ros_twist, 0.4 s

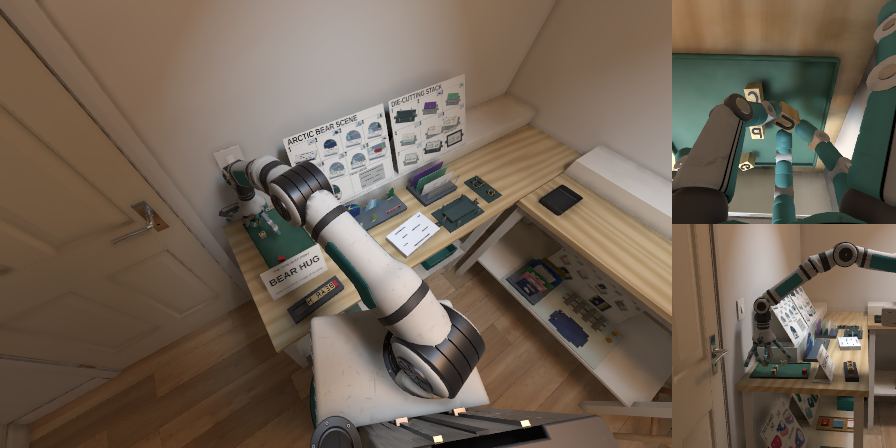R 626 408 887, 0 0 -100, 91 -42 0, 21, tips 0 -19 147, 106 -34 135, 12 16 147, -10 13 146, -107 -35 135. Base. Camera 15 181 1702, 56 -8 -83, -13 -99 0

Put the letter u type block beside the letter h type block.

twist: {linear: {x: -0.141, y: -0.064, z: 0.122}, angular: {x: 0.01, y: 0.00, z: 1.65}}
gripper: {position: 0.006}
thumb: {thumb_x: 0.000, thumb_y: 0.000, thumb_z: 0.000}
index: {index_x: -0.003, index_y: 0.002, index_z: 0.001}
middle: {middle_x: 0.000, middle_y: 0.000, middle_z: 0.000}
ring: {ring_x: 0.000, ring_y: 0.000, ring_z: 0.000}
little: {little_x: 0.000, little_y: 0.000, little_z: 0.000}
cmd_vel: {linear: {x: 0.000, y: 0.000}, angular: {z: 0.000}}
